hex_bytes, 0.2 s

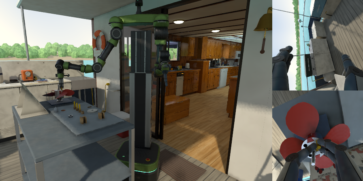R -752 294 1638, 1 100 -5, 43 -5 -90, 2, tips 0 -10 145, 12 8 147, -12 9 147. L 225 125 1182, -1 37 -93, 1 93 37, 126, tips 0 75 145, 12 -74 147, -12 -74 147. Base. Camera 456, 0 20 98, 100 0 0

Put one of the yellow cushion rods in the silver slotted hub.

8047F783E800800800FFF800800800800800800800800800800800800800800800000800800800800800800800800800800800800
